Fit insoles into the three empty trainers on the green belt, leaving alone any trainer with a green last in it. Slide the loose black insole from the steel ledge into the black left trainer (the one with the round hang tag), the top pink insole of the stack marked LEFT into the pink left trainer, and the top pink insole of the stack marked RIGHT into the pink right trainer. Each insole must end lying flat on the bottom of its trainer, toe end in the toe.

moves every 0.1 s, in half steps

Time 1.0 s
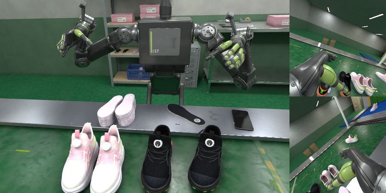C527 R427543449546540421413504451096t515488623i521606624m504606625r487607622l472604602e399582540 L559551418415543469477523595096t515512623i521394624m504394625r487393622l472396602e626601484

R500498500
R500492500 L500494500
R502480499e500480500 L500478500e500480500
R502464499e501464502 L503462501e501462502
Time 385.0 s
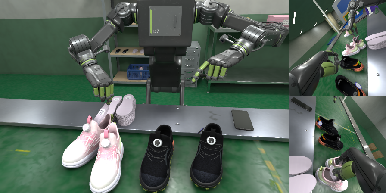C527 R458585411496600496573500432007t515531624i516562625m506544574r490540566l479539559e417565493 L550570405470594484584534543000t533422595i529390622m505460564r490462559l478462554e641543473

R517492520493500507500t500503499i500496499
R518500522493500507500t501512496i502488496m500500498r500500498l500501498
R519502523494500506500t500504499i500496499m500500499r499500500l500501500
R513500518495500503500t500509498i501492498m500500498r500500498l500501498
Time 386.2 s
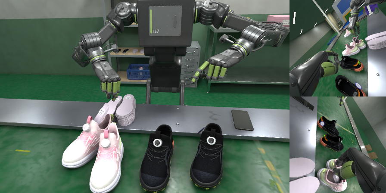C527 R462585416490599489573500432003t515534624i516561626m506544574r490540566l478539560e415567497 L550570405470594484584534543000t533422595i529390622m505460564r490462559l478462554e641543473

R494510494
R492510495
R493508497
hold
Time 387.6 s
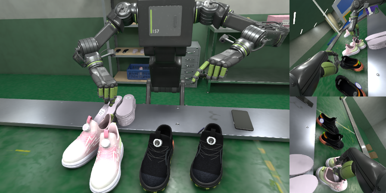C527 R459589413490599489573500432003t516534624i516561626m506544574r490540566l478539560e416567497 L551570405470594484584534543000t533422595i529390622m505460564r490462559l478462554e641543473

R492506495
R492506495t499499501
R493504497t498499501
R494504499
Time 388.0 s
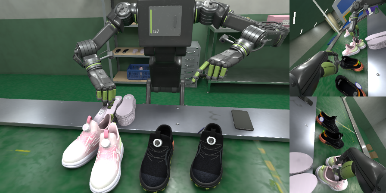C527 R458591412490599490573500432004t516533625i516561626m506544574r490540566l478539560e416568497 L550570405470594484584534543000t533422595i529390622m505460564r490462559l478462554e641543473

R497502499
hold
hold
Rt499500499
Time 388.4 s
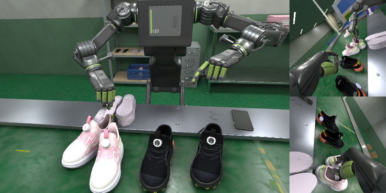C527 R457591411490599489573500432004t515533625i516561626m506544574r490540566l478539560e416568497 L550570405470594484584534543000t533422595i529390622m505460564r490462559l478462554e641543473

R503494505
R505490508
R507486512
R509486511t499501500
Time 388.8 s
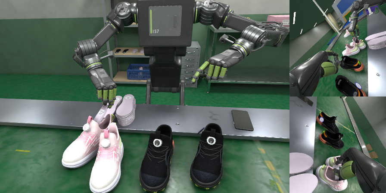C527 R458590413490599489573500432005t514533624i516561626m506544574r490540566l478539560e416568497 L550570405470594484584534543000t533422595i529390622m505460564r490462559l478462554e641543473

R509486511t500501500
R509486511
R509486511t501500500
R509488511
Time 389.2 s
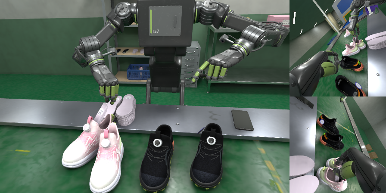C527 R460588414490599489573500432004t514533624i516561626m506544574r490540566l478539560e416567497 L551570405470594484584534543000t533422595i529390622m505460564r490462559l478462554e641543473

R505492508
hold
hold
hold
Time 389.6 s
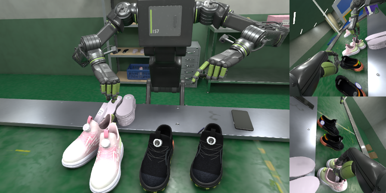C527 R461587415490599489573500432004t515533624i516561626m506544574r490540566l478539560e416567497 L551570405470594484584534543000t533422595i529390622m505460564r490462559l478462554e641543473

R500496504493510500500t500494500i499506500
R504494510486522497500
R506492510483528496500
R506492510482528497500
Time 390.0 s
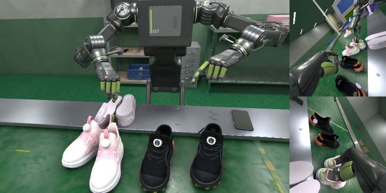C527 R462586416490598481561491421012t515528624i515566626m506544574r490540566l478539560e415570502 L550570405470594484584534543000t533422595i529390622m505460564r490462559l478462554e641543473

R506492510482528497500
R505494508483528496500
R505494508483528496500
R506494510483528496500
